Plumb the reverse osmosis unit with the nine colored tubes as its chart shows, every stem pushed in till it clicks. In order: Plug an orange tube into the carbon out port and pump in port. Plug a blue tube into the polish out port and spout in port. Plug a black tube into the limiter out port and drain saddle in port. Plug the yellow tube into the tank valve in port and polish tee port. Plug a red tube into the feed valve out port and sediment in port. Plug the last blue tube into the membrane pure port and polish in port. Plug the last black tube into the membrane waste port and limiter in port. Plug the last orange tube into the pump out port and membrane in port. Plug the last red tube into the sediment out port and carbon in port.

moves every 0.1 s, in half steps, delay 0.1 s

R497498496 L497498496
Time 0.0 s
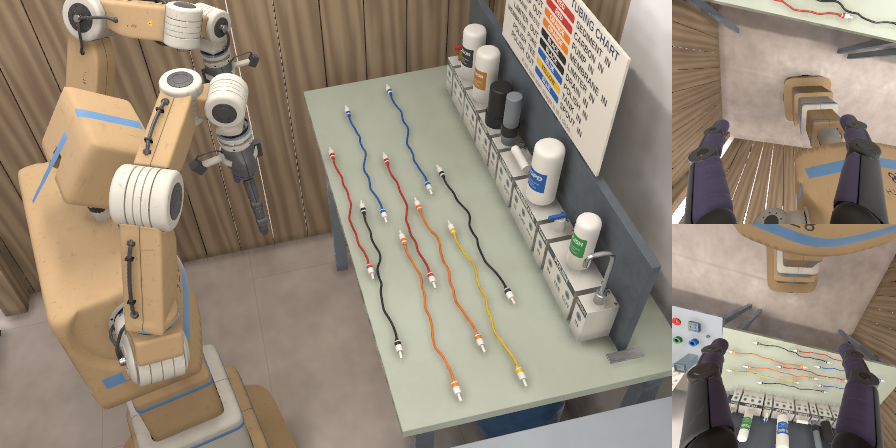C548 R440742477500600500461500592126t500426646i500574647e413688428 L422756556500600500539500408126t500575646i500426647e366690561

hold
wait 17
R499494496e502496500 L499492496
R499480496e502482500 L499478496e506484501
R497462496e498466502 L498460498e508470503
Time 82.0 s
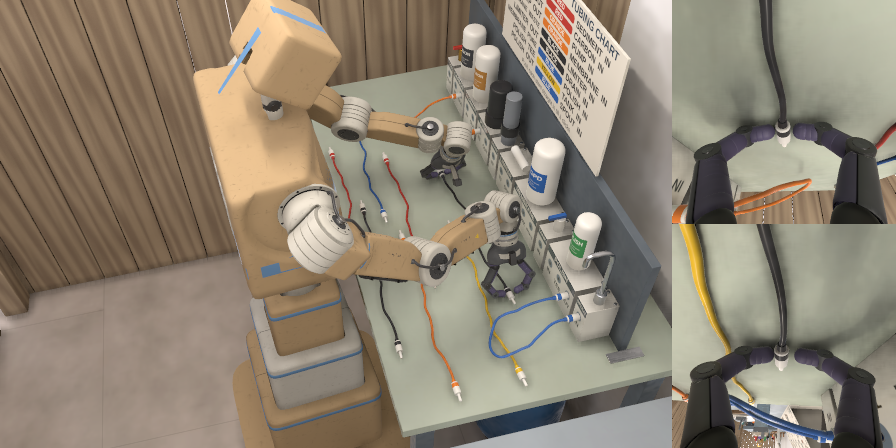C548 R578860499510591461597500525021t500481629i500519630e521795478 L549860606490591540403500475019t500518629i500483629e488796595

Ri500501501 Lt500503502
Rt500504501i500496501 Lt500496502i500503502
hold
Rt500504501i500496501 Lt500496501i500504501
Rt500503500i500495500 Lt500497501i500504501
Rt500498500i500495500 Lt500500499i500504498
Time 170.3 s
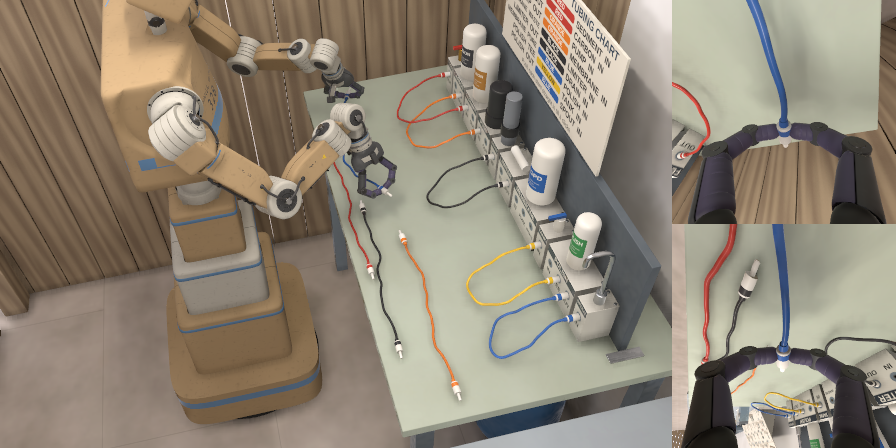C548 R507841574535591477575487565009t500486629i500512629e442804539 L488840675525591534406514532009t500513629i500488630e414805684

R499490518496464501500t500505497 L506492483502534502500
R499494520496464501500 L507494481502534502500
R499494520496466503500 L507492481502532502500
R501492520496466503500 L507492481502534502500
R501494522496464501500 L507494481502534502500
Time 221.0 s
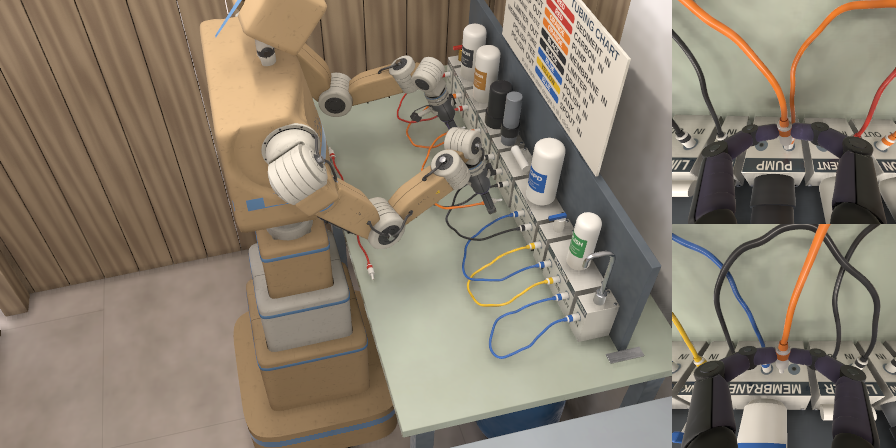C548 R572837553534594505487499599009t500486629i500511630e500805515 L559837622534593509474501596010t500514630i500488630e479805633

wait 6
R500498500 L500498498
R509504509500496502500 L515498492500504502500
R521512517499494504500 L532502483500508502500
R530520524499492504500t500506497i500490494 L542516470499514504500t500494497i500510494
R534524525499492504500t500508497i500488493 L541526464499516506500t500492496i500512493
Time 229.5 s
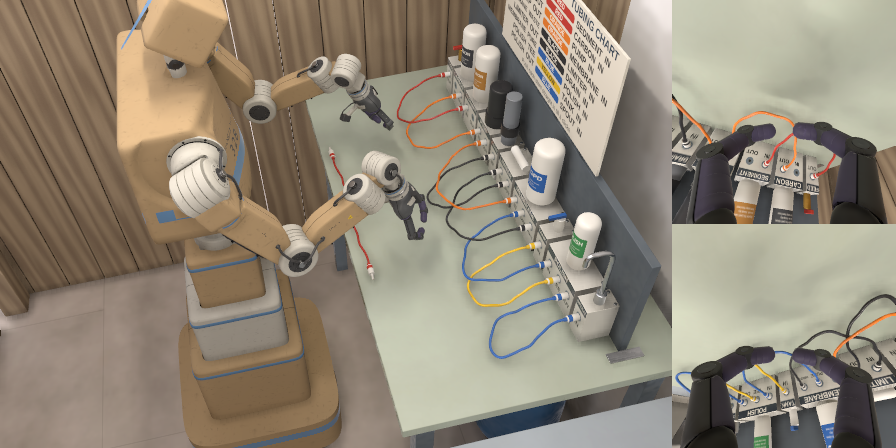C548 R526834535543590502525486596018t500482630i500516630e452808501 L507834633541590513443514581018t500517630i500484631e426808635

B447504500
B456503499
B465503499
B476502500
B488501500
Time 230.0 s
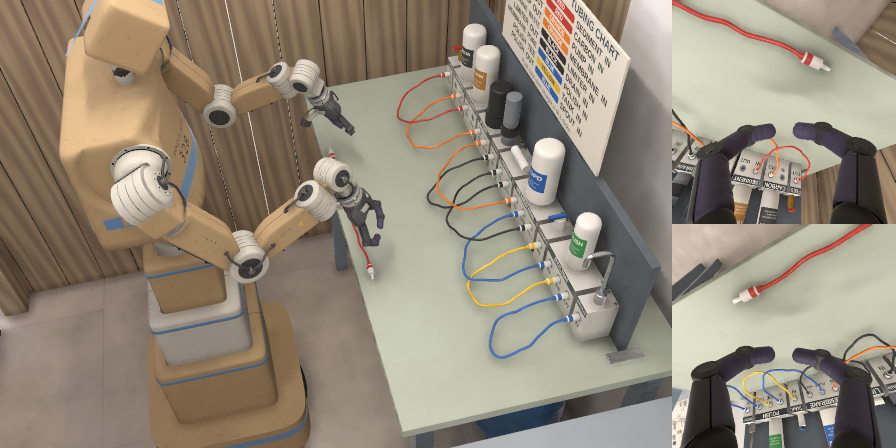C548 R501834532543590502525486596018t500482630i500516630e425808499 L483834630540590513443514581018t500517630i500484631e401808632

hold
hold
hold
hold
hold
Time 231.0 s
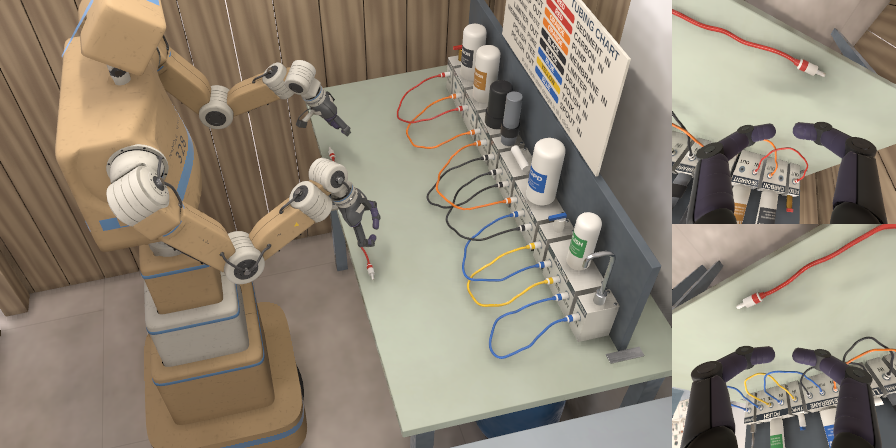C548 R500834532543590502525486596018t500482630i500516630e422808498 L482834630540591513443514581018t500517630i500484631e397808632

R496500499500508500500t500496500i500505500 L496500501500492500500t500504500i500495500
R495504497500516500500i500504500 L494504501500484500500
R495506493502524500500 L492506499500476498500i500497500
R495508491502530502500 L490508499500470498500
R495508493502534502500 L490508501500466500500
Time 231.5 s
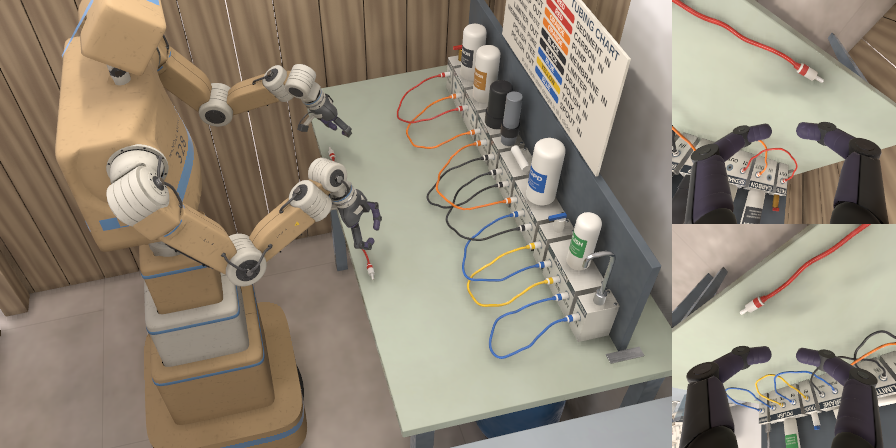C548 R499836531542591497539485591025t500479630i500521630e423808496 L481836630539590519432514572026t500521630i500479631e397808634

R495510493502534500500 L490508501500466500500
R495510493502534500500 L490508501500466500500
R495508491502534502500 L490508501500466498500
R493508491502532502500 L490510499500466498500
R493510493502532502500 L490510499500466500500
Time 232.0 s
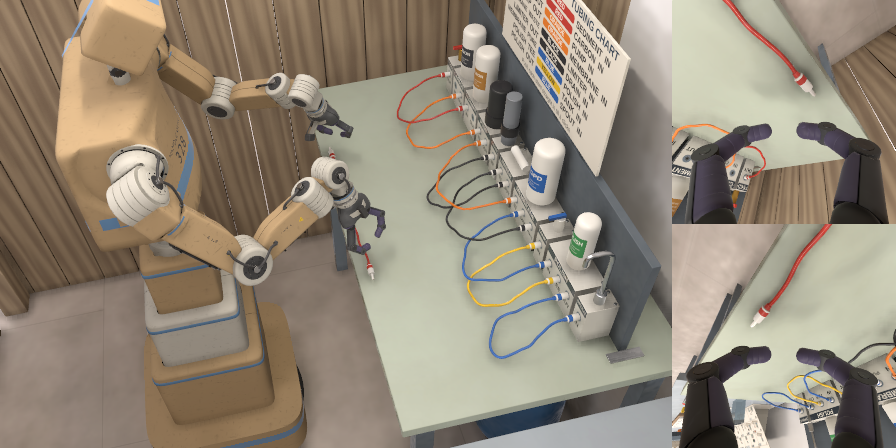C548 R498839528538591485566484573026t500478630i500521630e427805494 L478839631531590530412515546026t500521630i500479631e400806638

R495510493502534502500 L490508501500466500500
R495510493502534502500 L490508501500466500500
R495508493502534500500 L490508501500466498500
R493510493502534500500 L490510499500466498500
R495512493500534502500 L490512499500466500500
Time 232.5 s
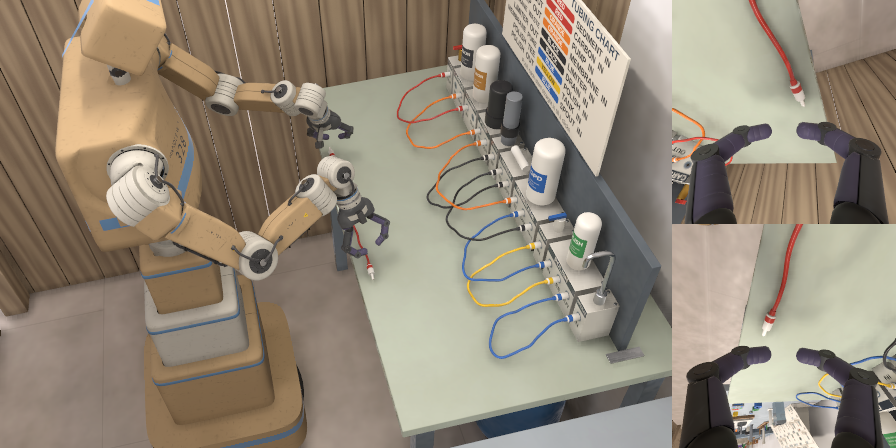C548 R497843526531592475586484548026t500478630i500521630e430803495 L476843632520590539402515515026t500521630i500479631e403803638

R495516493501532506500 L492516501499468504500
R495528493499530510500 L492528501499468510500
R497536492498526514500 L492536501498472514500
R497532494498520514500 L492532501498478512500
R493522497499514510500 L494522501499484510500
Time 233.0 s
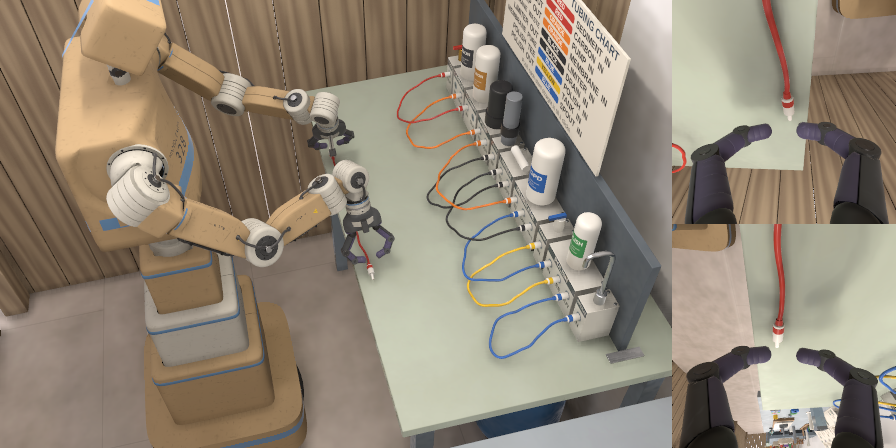C548 R496851524514594468597493522026t500478630i500521630e433799501 L474851632501591541401507486026t500521630i500479631e409799633

R494510499499508504500 L494510499
hold
R496496499500500500500
hold
R498500498t500502500 L498500500t500498500i500501499
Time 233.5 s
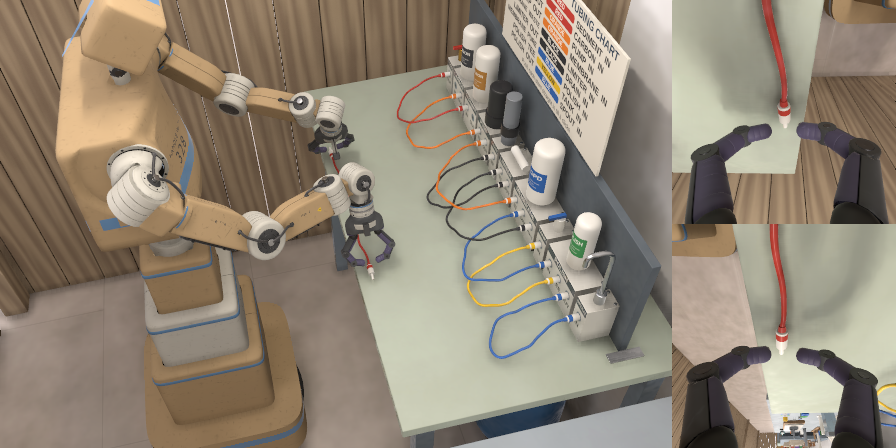C548 R496853524509594466598496517026t500478630i500521630e434797504 L473853632495591541402504481026t500521630i500479631e411797630

R497512496500500502500t500504499i500496499 L496512499498500502500i500502500
R497524496501500506500t500501500i500500501 L493522495497498505500
R497526496t500502500i500497499 L493524495499498504500
R496522499500500502500t500499501i500500501 L496522499498500502500
R496514499 L496514499
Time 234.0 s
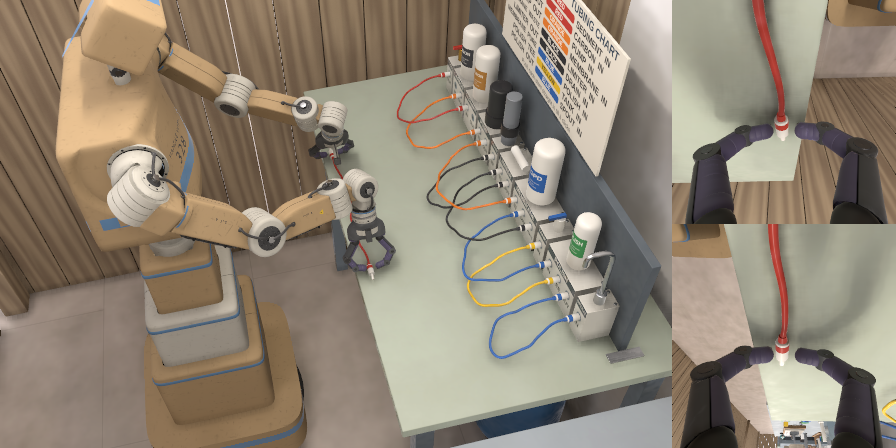C548 R496859523506594467599500517021t500481630i500519630e435796506 L473858631492591540402500480022t500519630i500481631e412796628

R498506500 L496506501500500500500
L496502501
Ri500501500
Li500499501
hold
Rt500504501i500496501 Lt500497501i500504501
Lt500496501
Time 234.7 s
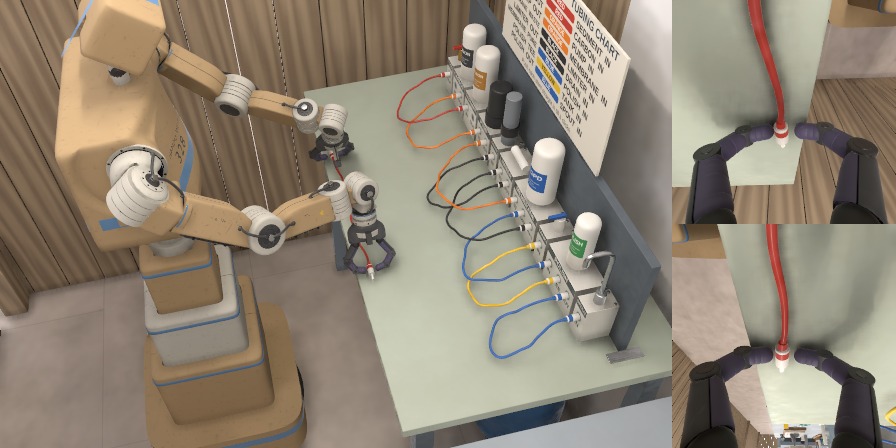C548 R496860523506594467599500517021t500481629i500518630e435796507 L473860631492591540402500480021t500519629i500482630e412796627

R496500499t500504501i500496501 Lt500496501i500504501
Rt500503500i500495500 Lt500497501i500504501
Ri500495500 Lt500498501i500504501
Rt500500499i500497498 L496502501t500500499i500504498
Rt500505497i500489494 Lt500494496i500512493
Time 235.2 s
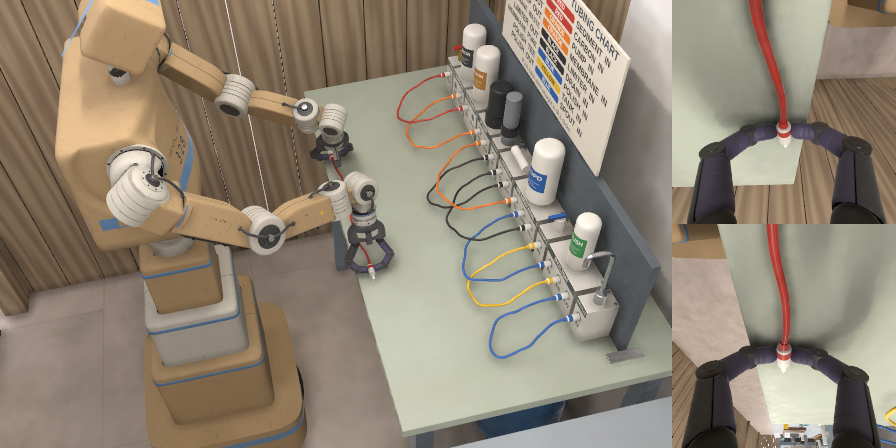C548 R496860523506594467599500517011t500486630i500514630e435796507 L473860631492592540402500480012t500514630i500486631e412796627

Rt500511493i500482488 Lt500489493i500519488
R496498499t500512493i500481488 L496498501t500488493i500519488
R496488499t500513493i500481488 L496486501500502498500t500487493i500519488
R496474499500498498500t500509496i500485492 L496470501501504496500t500488494i500517490
R496452501503492490500t500505498i500490496 L496450499503510490500t500492497i500512494
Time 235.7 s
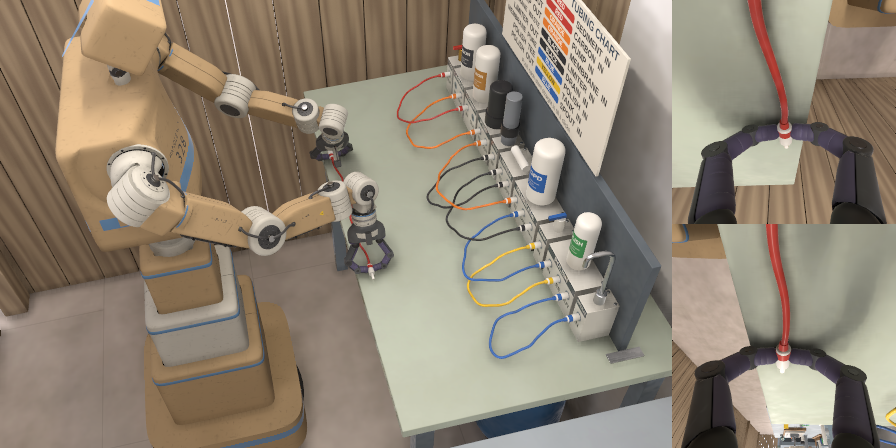C548 R496860523506594467599500517008t500487628i500512629e434796506 L473859631493592539402500481009t500514628i500488629e412796627

R494438501504486485500i500491496 L495436497502520484500t500495498i500510496
R492440503504478485500t500506497i500489494 L497440494500526484500t500493496i500512493
R495452505503474490500t500508495i500486492 L499456494501530490500t500491495i500515492
R497466507501470494500t500510495i500484491 L501468494501534496500t500490494i500517490
R499474506502468498500t500509495i500486492 L503474493500536498500i500515491
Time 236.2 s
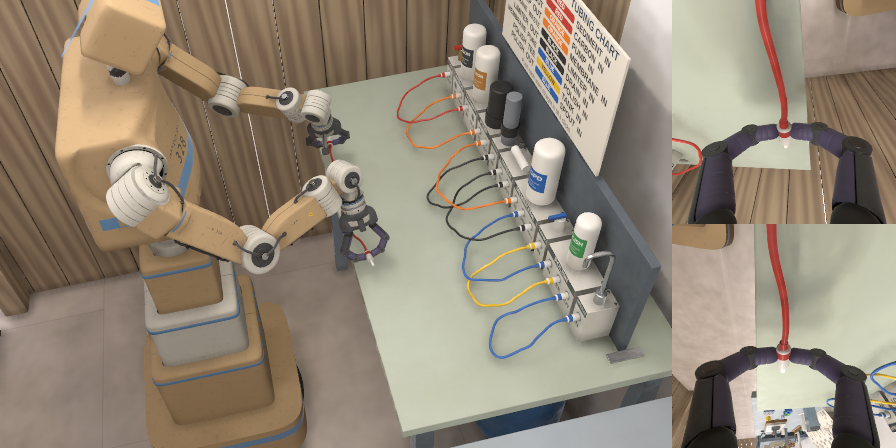C548 R495847524521594472594488532009t500486629i500512630e431802498 L473846630512591540401512500009t500513629i500488630e405802635

R497478508502468500500t500507496i500488493 L503478492500536498500t500494497i500510495
R497478508500468500500t500508496i500487493 L503480492500536500500t500495497i500509495
R497478508500468500500t500505497i500491495 L503480490500538500500
R497482510500468500500t500507497i500489494 L504482489500536500500
R496486515500468500500t500505497i500491495 L508488487500536500500
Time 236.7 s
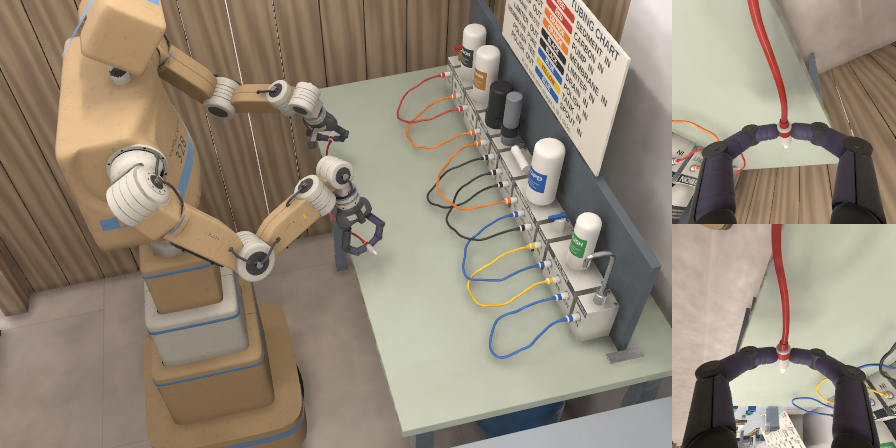C548 R495841527530594481580487559009t500486629i500512630e428805496 L475840627526591533407514535010t500514629i500488630e401805637

R497490519498468500500 L510492482502536502500
R497492519496468501500 L509494480502536502500
R497494519496466501500 L509494480502536502500
R497494521498468502500 L511494480504536501500
R497494521498468502500 L511494480504536501500
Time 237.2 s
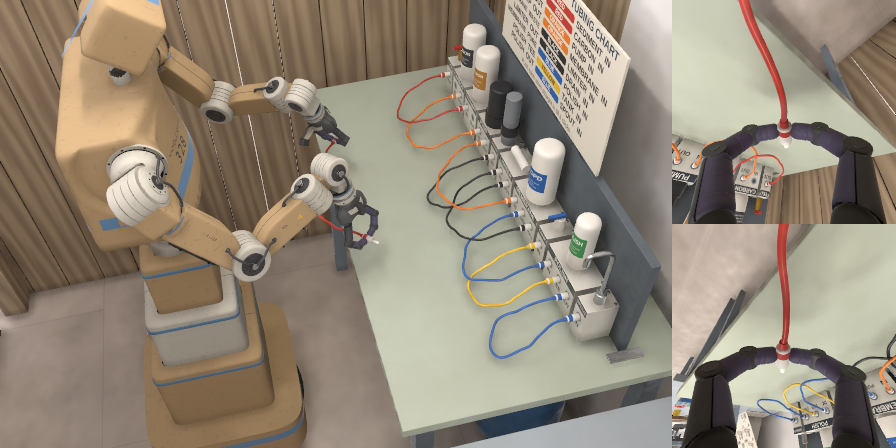C548 R495839532534593489557489581009t500486629i500512630e425806498 L478839623534591524424512564010t500514629i500488630e399807635

R497494521496468501500 L511494480502536502500
R497494521496468501500 L509494480502536502500
R499494518496468501500 L510494482502536500500
R499494518498468500500 L510494482502536502500
R497494521498468502500 L511494480502536502500
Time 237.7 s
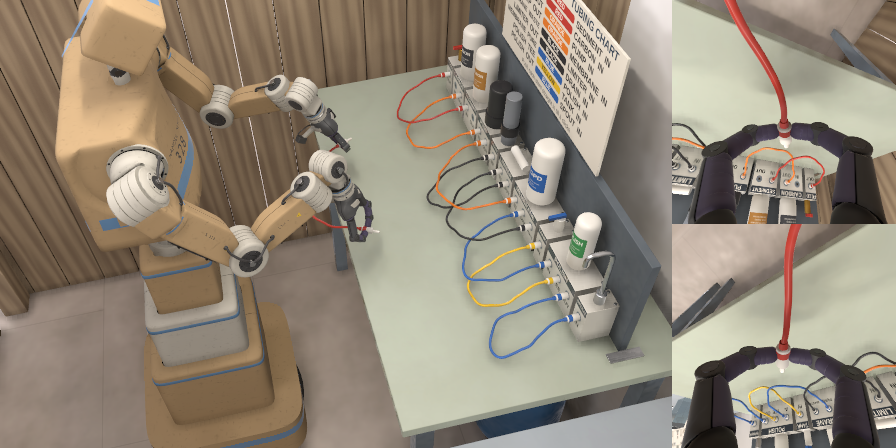C548 R495838538535594497530492595009t500486629i500512630e424806502 L482838617540591514451508587010t500514629i500488630e399807630

R497494519496470503500 L511494480502536502500
R498494516496474501500 L508496485502530502500
R497494510498482500500 L504494489502520500500
R497496507500490500500 L501496494502510500500
hold
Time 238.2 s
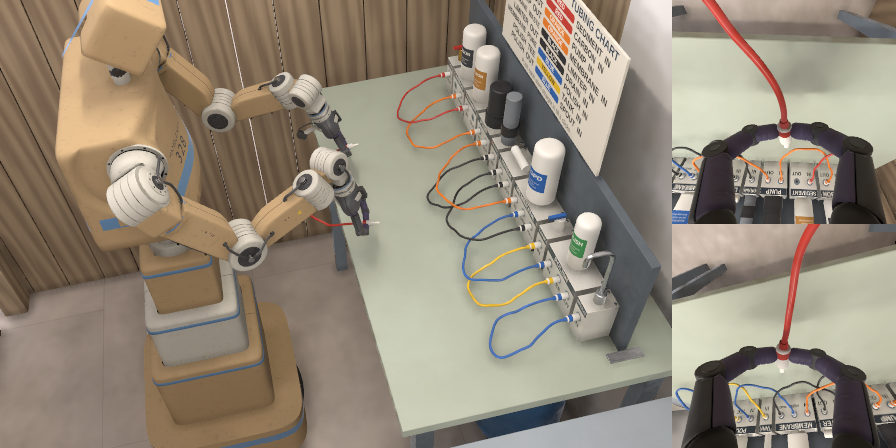C548 R495837542533594503505495600009t500486629i500512630e423806506 L485837613541591504478505597010t500514629i500488630e401806626

hold
L498496500
R498496498
hold
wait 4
B501501500
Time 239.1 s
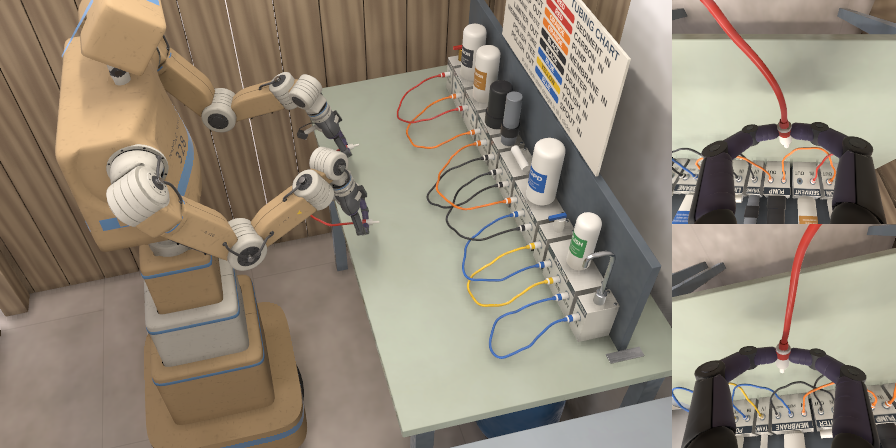C548 R495837543533594503504495600009t500486629i500512630e423806506 L485837612541591504478505598010t500514629i500488630e401806626

B505503501
B510506502
B515509502
B519513502
B524516503
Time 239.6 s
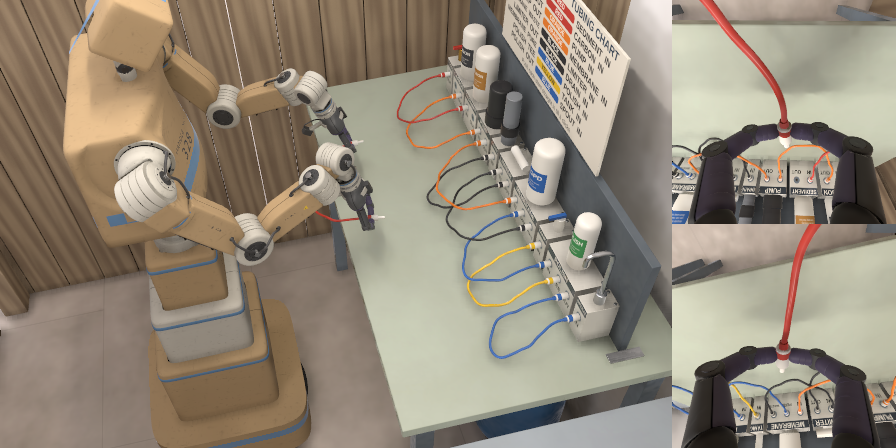C548 R500837547533594504504495600009t500486629i500512630e427806509 L489837617541591505478505597010t500514629i500488630e404806629

B529518505
B533521505
B536523505
B539525506
B540526506
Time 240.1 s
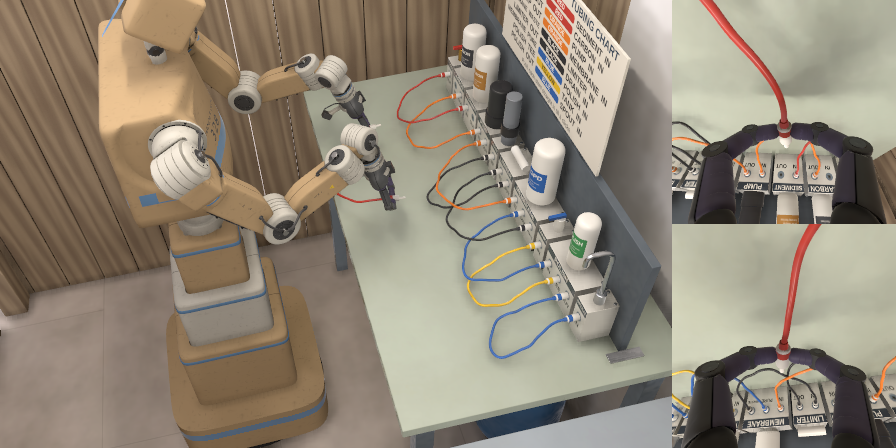C548 R515837564533594504502495600009t500486629i500512630e442806524 L503837633541591505476505597010t500514629i500488630e417806643

B543527506
B543528506
B544529507
B544528507
B542527506
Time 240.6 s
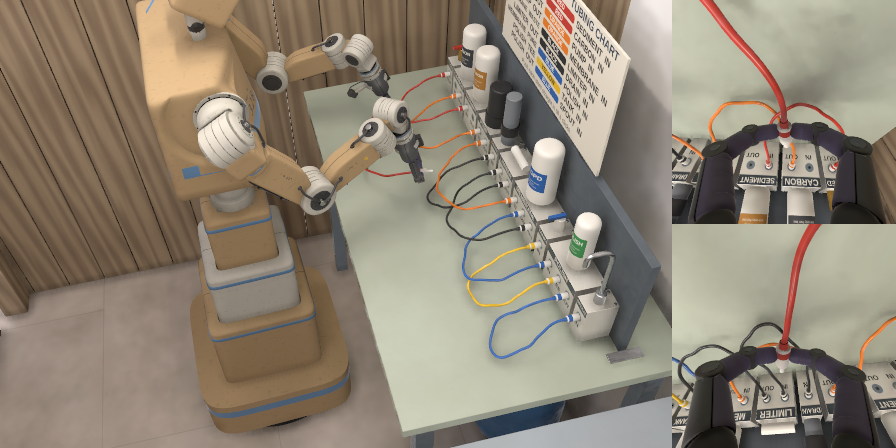C548 R533837584533594505500495600009t500486629i500512630e463806545 L520837654541591506474505596010t500514629i500488630e435806664

B541526506
B538524505
B535523505
B533521505
B529518504
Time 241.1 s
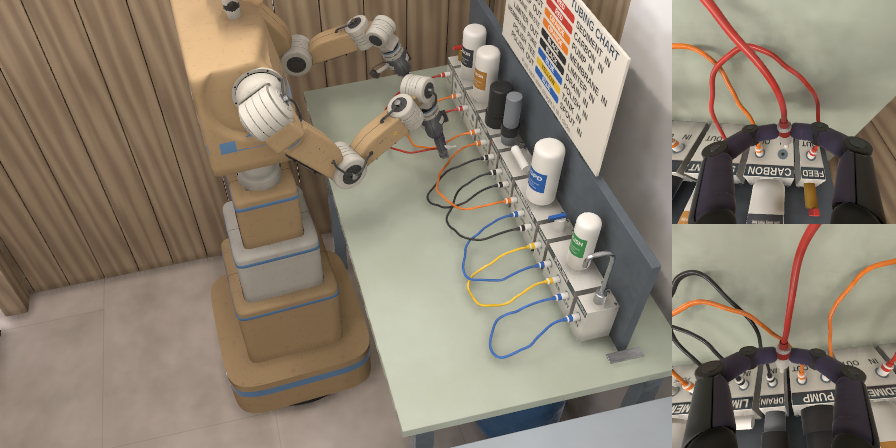C548 R552837608533594506497495600009t500486629i500512630e481806564 L538837677540591507472505596010t500514629i500488630e451806683

B525516504
B520513503
B515510502
B510506501
B505503501
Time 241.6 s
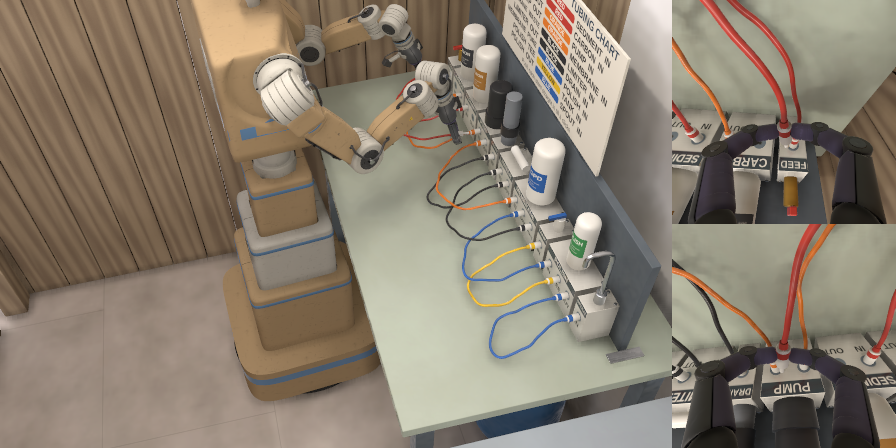C548 R561837619533594506496495600009t500486629i500512630e492806576 L546837688540591508471505596010t500514629i500488630e460806694

hold
hold
hold
R500498500
hold
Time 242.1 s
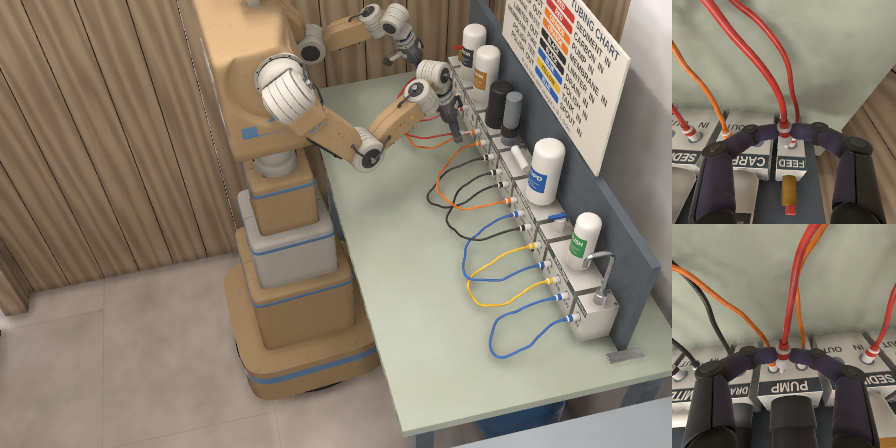C548 R562837620533594506496495600009t500486629i500512630e493806577 L547837688540591508471505595010t500514629i500488630e461806695

hold
hold
hold
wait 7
R503496518502498500500 L513498492496504501500
R506498540506494501500 L528498484492506499500
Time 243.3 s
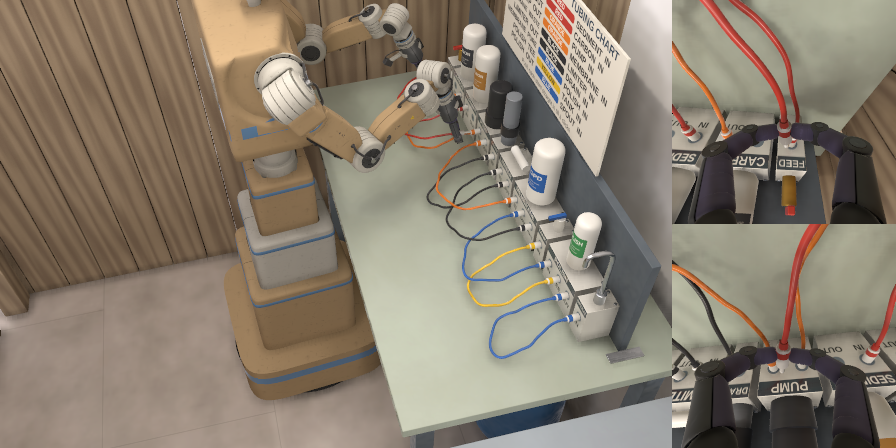C548 R562837620533594506496495600009t500486629i500512630e493806577 L547837688540591508471505595010t500514629i500488630e461806695

R507504562513488504500 L537504474488512500500
R507510576517482504500e517474534 L536510469484516498500t500493497i500512493
R504518572517482504500t500507496i500489494e518476526 L526516470482516499500t500492496i500514491
R501524561517486504500t500509495i500487492e514480516 L516520473486514498500t500490495i500516490
R502522540512490500500t500510494i500485491 L512520482492508497500t500489493i500518488
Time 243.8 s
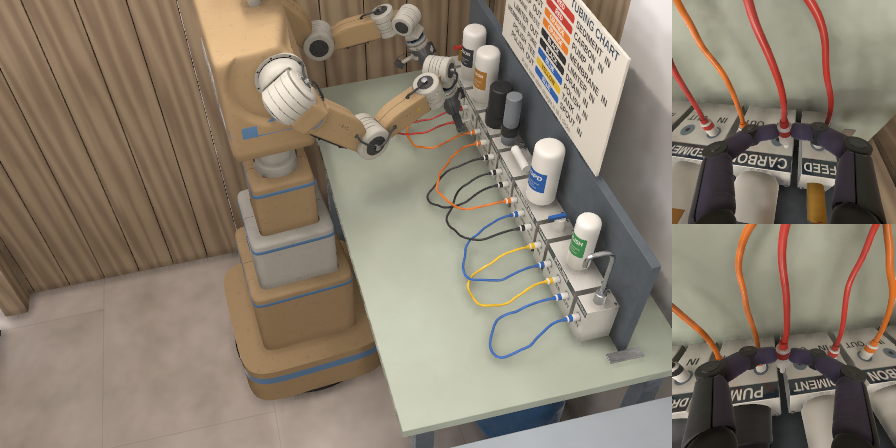C548 R564840636528594520485484598009t500486629i500512630e497800584 L556840682540591492481517597009t500514629i500488630e468801692

R503516520t500511493i500483489 L509516493t500491495i500515490
R503508506t500512493i500481488 L504508497i500514491
Ri500482489 Lt500495498i500509495
Rt500508496i500487493
Rt500505498i500491496 L496496501
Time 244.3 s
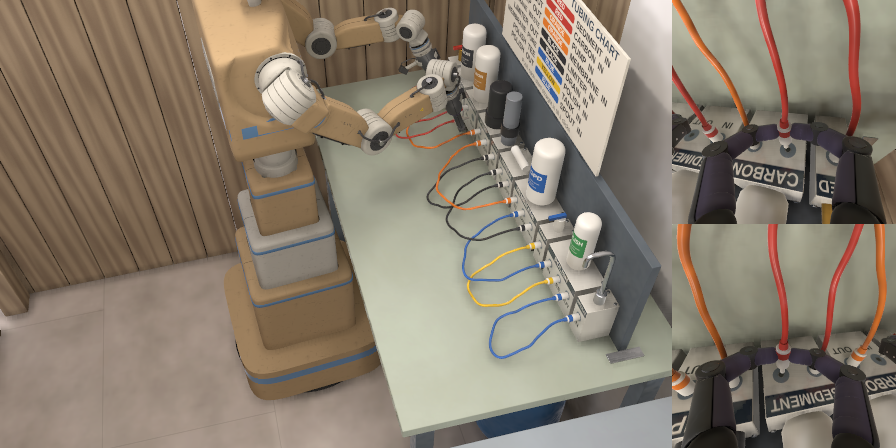C548 R565844642527593525481479596008t500487629i500511630e498799585 L558844679541590487485521597009t500514629i500488630e469800693

hold
Ri500491495
R495498497
hold
hold
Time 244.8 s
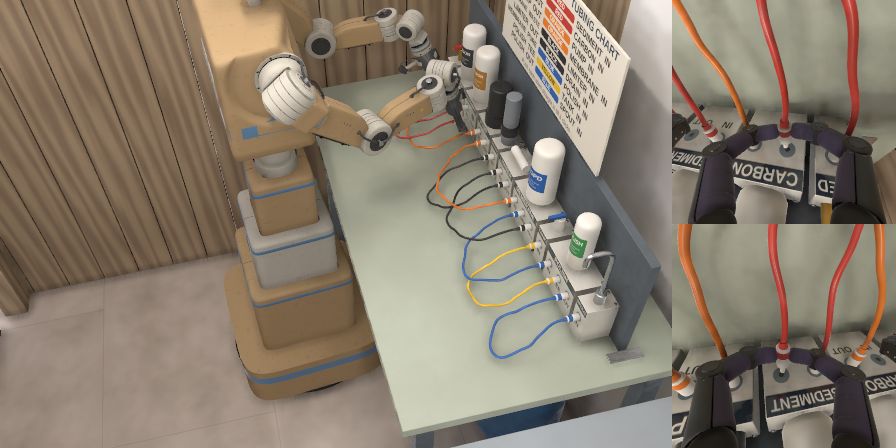C548 R565844642527593526481479596009t500486630i500512630e498799585 L558844679541590487485521597010t500514630i500488630e469800693

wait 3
R498496498
hold
R502496500500502502500 L500498500500498502500
R506496501498504502500 L504498501498496502500
R508496501 L508496503498496502500
R508496501500502500500 L510496503
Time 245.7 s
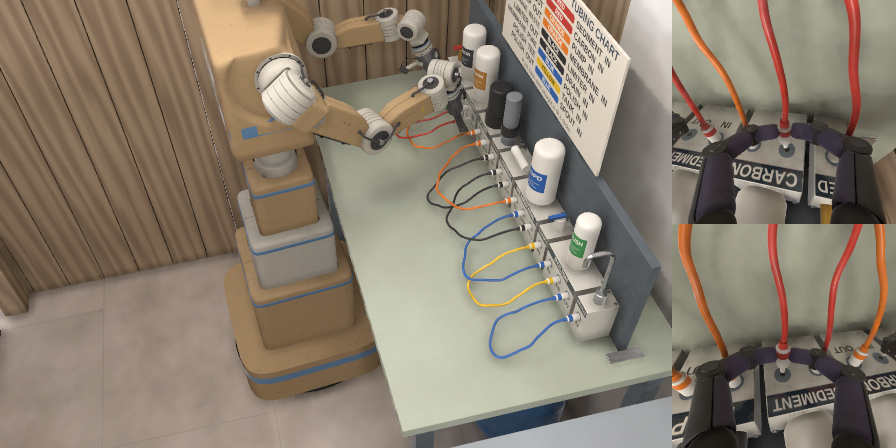C548 R566844642527593525483479596009t500486630i500512630e499798585 L559844679540591487483521596010t500514630i500488630e470799693

R510496501 L508498501
R510496501 L510496501
R508496501 L508496501
hold
Lt500493496i500511494
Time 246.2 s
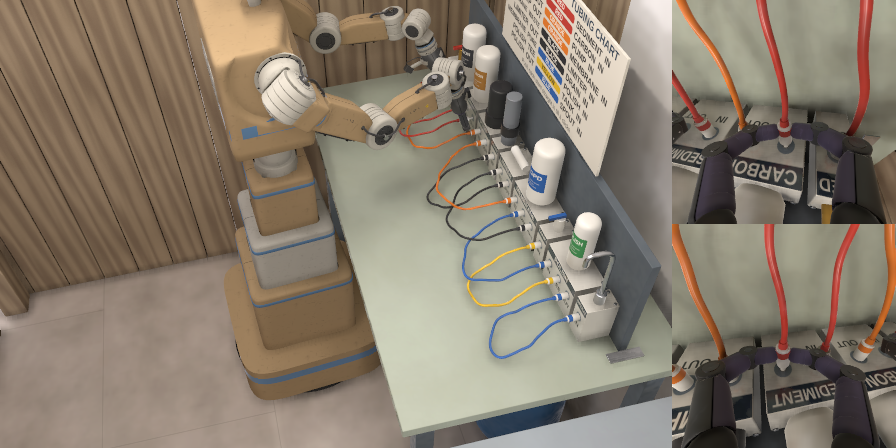C548 R569844643526593524483479596009t500486630i500512630e502795586 L562844680539591487482521596010t500514630i500488630e472796694

Rt500507495i500489493 Lt500491494i500513492
Rt500507496i500490494 Lt500490494i500515491
R502496500t500509495i500487492 L502496500t500488493i500518489
R508496501t500510494i500485491 L508496501t500487492i500520487
R512496502t500511493i500483489 L514496502
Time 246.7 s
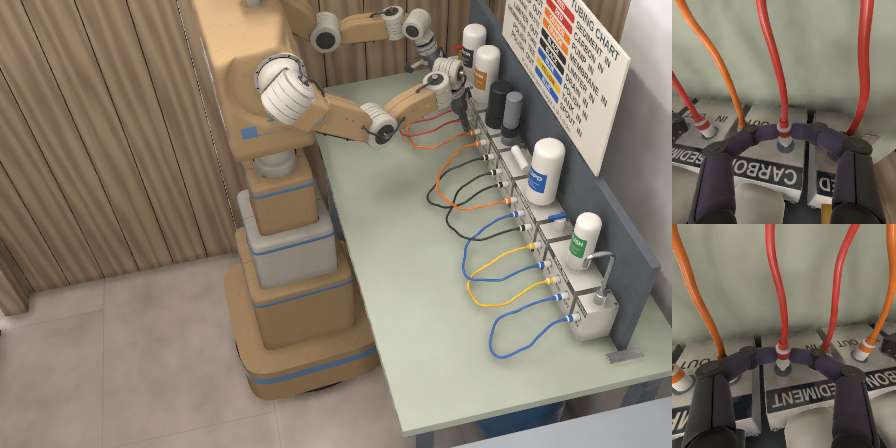C548 R569844643527593525483479596009t500486629i500512630e502795586 L562844680539591487482521596009t500513629i500488630e473796694

R516496502t500512492i500481487 L517496504
R516496502t500513492i500480487 L517494504
R518494501 L521494503
R518494501t500512493 L521494503
R516494502
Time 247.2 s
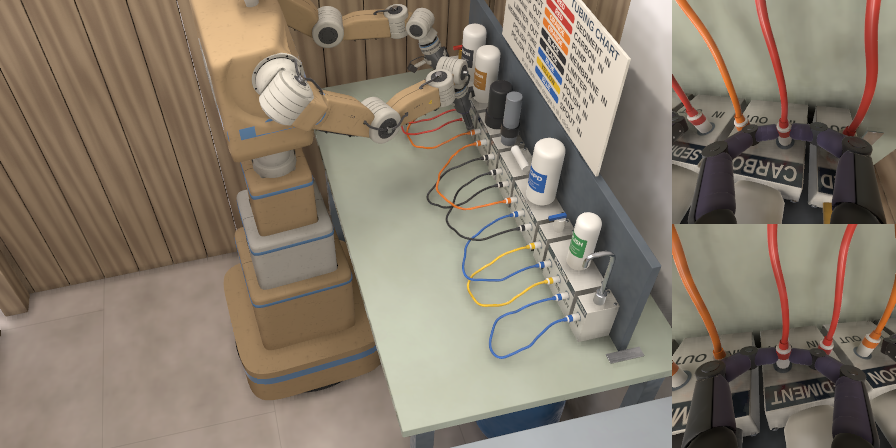C548 R572844643526593524483480596008t500487628i500512630e505791587 L565844681539591488482521596009t500513629i500488629e476792695

R506494499 L508494501500498498500
R500494498 L502494500
R495494497 L498494498
hold
hold
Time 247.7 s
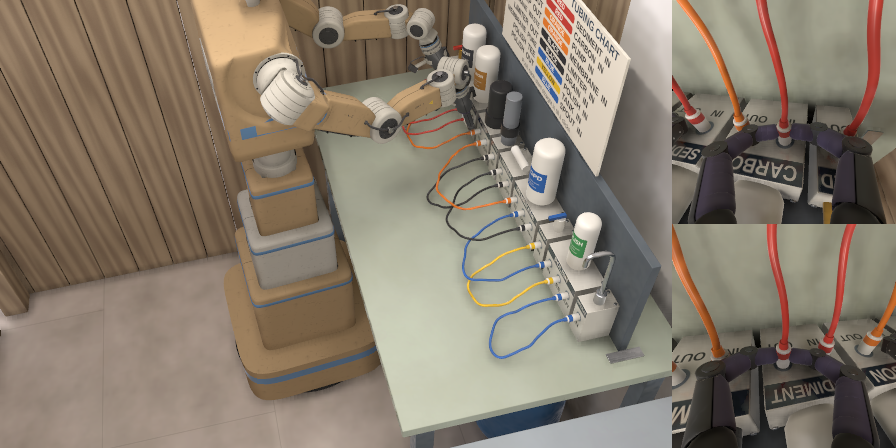C548 R572844643527593525483479596008t500487629i500512630e505792587 L565844681540591488482521596009t500513629i500488629e475793694

Rt500509495i500484491 Lt500491495i500516491
Rt500503498i500494497 Lt500497498i500506497
Rt500499500i500501500 Lt500501500i500499500
Rt500497500i500503500 Lt500503500i500497500
hold
hold
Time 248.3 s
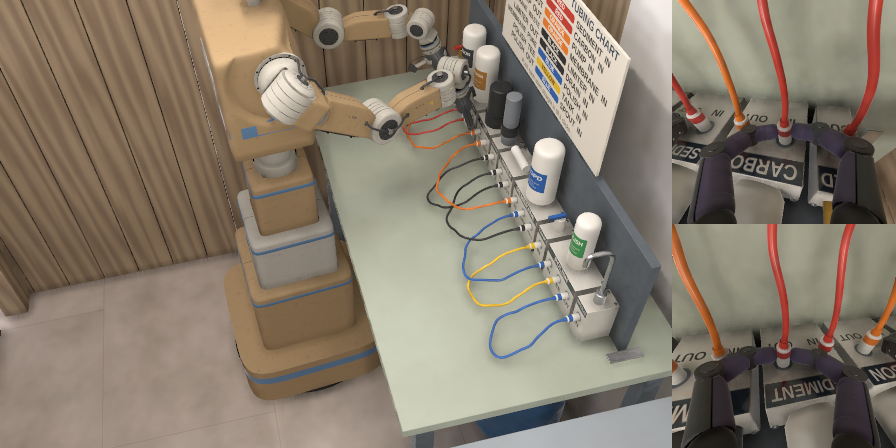C548 R572844643527593525483479596011t500485629i500513631e505792587 L565844681540591488482521596011t500515629i500487630e475793694

Rt500499500
hold
R496496499t500499500 L494494501
R493484495 L491482505
R492472487500502500500t500499500 L485470510500496500500
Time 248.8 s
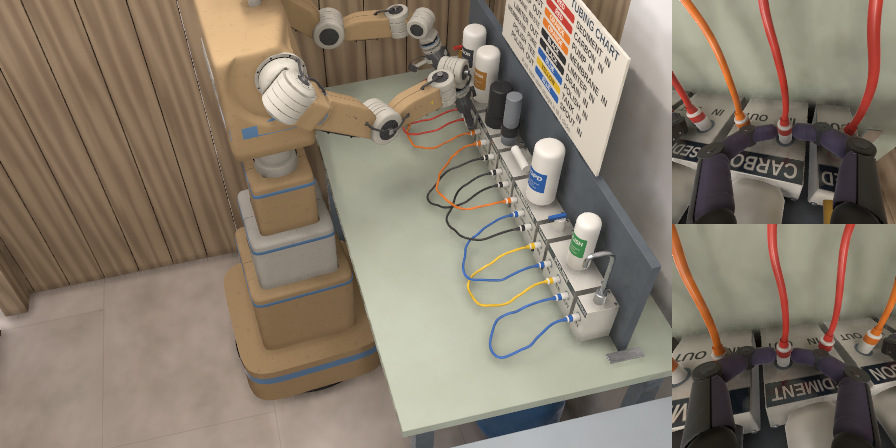C548 R572844643527593524483479596015t500483629i500515630e504792587 L565843681540591488482521596015t500516629i500485630e475793694

R489468469500508498500i500502500 L473470520502488500500i500499500
R489470449497514494500t500500501 L460474534504478499500t500501501i500498501
R487480435495518495500 L453480541504472501500
R488486431495520495500 L454486543504470501500
R490488429495522495500 L454488545506470499500
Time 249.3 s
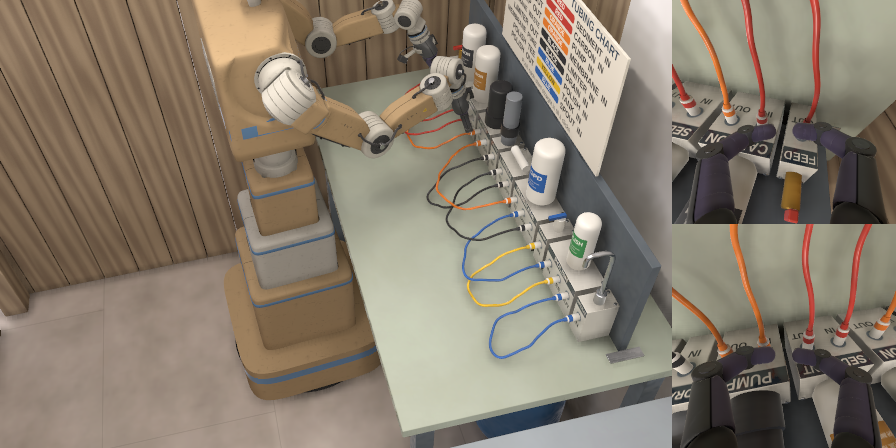C548 R570837631532593520494481598017t500483630i500516630e499799583 L556837689541591497465519592017t500517630i500484630e469800694

R490488429495524493500 L452488547506470499500
R488488429495522493500 L454490545506470501500
R488490429495522495500 L454490545506470501500
R492492443495518497500 L463490536504474499500
R494492458495514497500 L473492526502482500500
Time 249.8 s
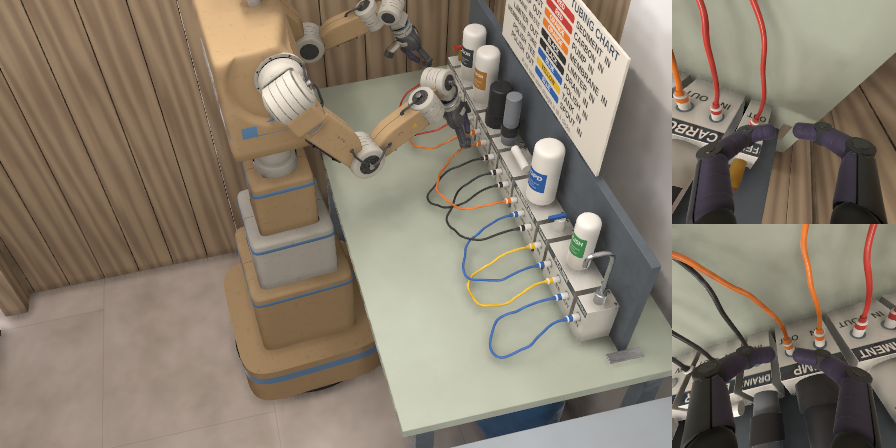C548 R568835614540591510511485598017t500483630i500517630e493807574 L545835701541591512443515581018t500517630i500484630e459807699

R497494478 L486496514502490500500
hold
hold
hold
R491484495499498496500t500494500i500506500 L490482499504504497500t500506500i500494500
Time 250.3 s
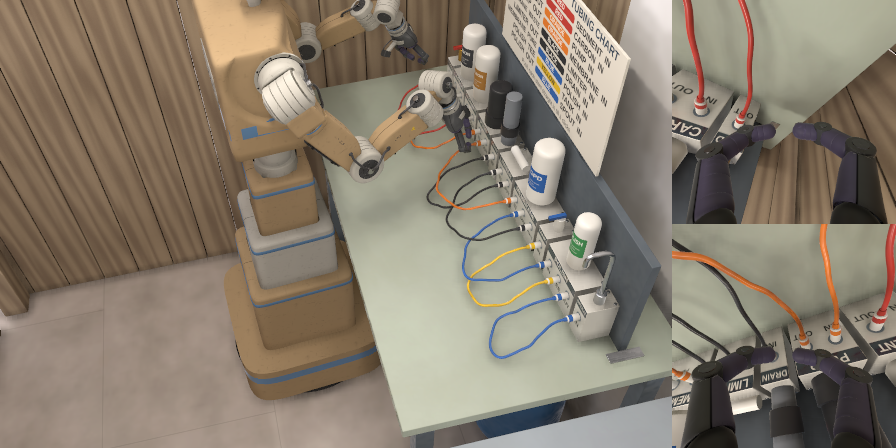C548 R568834608542590505517486598017t500483630i500517630e493808571 L542834705540590516436514576018t500517630i500484630e457808701

R484466488497494490500t500484503i500518504 L480466501509506495500t500516502i500482503
R477448483494492485500t500481507i500520508 L472448504513510492500t500519508i500480508
R473438480491488481500t500486507i500515507 L466436505517512489500
R471434478489488479500 L462434505518514487500t500507505
R473434478489488481500 L464434505518512487500
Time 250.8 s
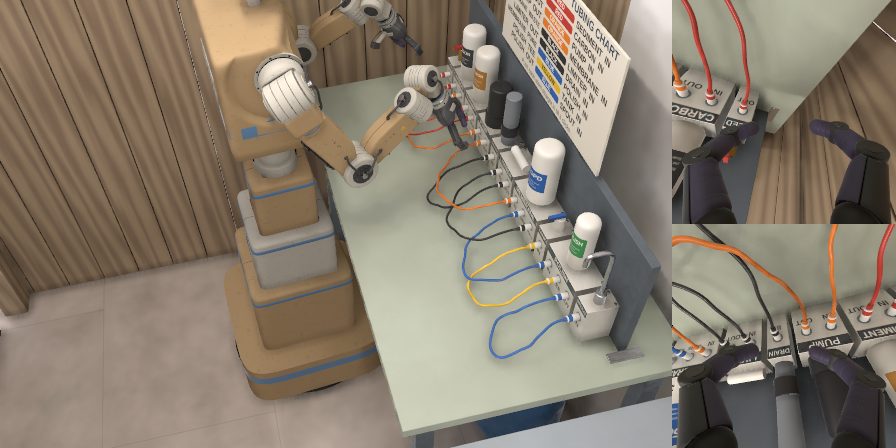C548 R563822604553585505508489599057t500463637i500537638e489810569 L536822706548585523444510582057t500537637i500464638e454810701

R479446481492490485500 L470444504515510492500
R486462488494494489500 L480462503511508494500i500499500
R491478493 L490480501
R495490497498498498500t500499500
L498496500
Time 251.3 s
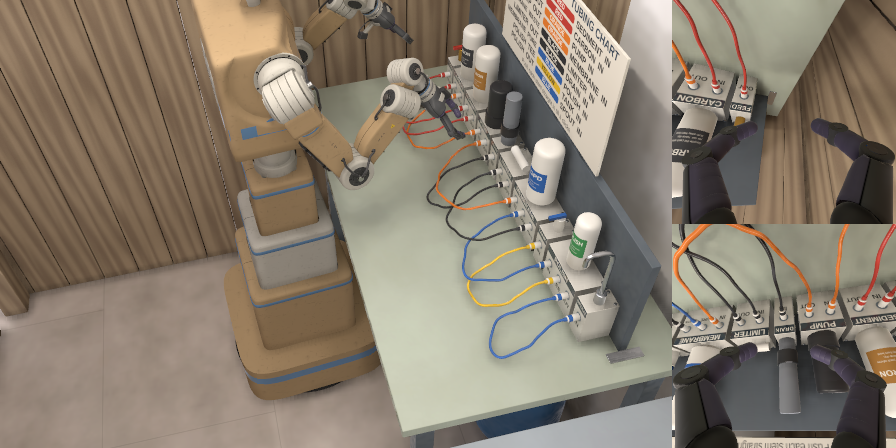C548 R559812601561579504500494600059t500462638i500538638e487812569 L530812707555579527450505587060t500538638i500462638e451812701

R498498500
hold
hold
hold
hold
